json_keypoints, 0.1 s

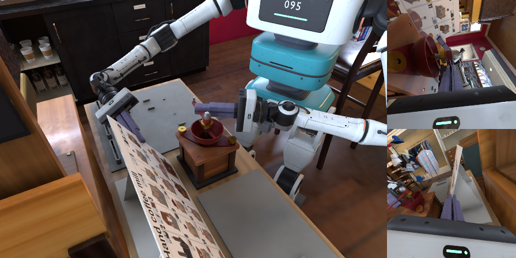R 616 -205 932, 24 92 -30, 79 -36 -50, 2. L 439 -118 979, 51 -86 -1, 0 -1 100, 4. Base. Camera 932 274 1455, -57 -48 -66, -63 78 -3
{"right": {"points": [587.8, -316.0, 967.6, 607.5, -201.0, 937.3, 625.1, -209.2, 926.1]}, "left": {"points": [377.7, -15.4, 980.2, 439.5, -118.4, 991.4, 439.5, -118.2, 967.6]}, "base": [0.0, 0.0, 0.000]}

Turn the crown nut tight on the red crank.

{"right": {"points": [587.4, -316.2, 967.5, 596.7, -196.3, 943.9, 635.8, -214.4, 919.5]}, "left": {"points": [377.4, -15.1, 981.0, 439.3, -118.0, 990.0, 439.3, -117.8, 970.0]}, "base": [0.0, -0.1, 0.000]}
